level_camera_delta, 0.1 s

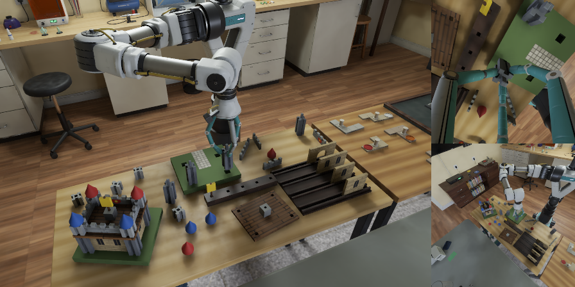R 13 612 748, 0 100 0, -36 0 93, 24, tips 0 -15 198, 18 9 199, -18 9 199. Base. Camera 720, -2 61 79, 100 4 0

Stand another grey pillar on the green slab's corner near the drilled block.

R499506500500501500486t500506498i486494495m514495496
